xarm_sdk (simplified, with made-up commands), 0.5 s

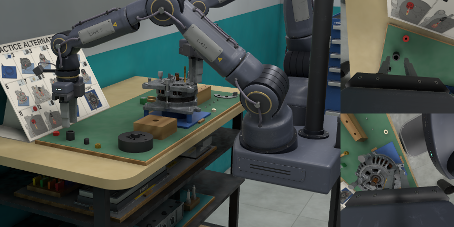R 351 11 151, 0 0 -100, -94 34 0, 15. L 590 349 67, 0 0 -100, 20 -98 0, 38. Base. Camera -387 1596 547, 44 -85 -28, -89 -46 1
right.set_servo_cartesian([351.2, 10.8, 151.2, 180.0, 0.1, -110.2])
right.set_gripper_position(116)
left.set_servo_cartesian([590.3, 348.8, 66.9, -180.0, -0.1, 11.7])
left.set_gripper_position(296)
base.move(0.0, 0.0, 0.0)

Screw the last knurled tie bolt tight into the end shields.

right.set_servo_cartesian([350.8, 10.2, 151.6, 179.9, -0.1, -47.3])
right.set_gripper_position(232)
left.set_servo_cartesian([590.2, 348.6, 67.1, -179.9, -0.1, 11.7])
base.move(0.0, 0.1, 0.0)
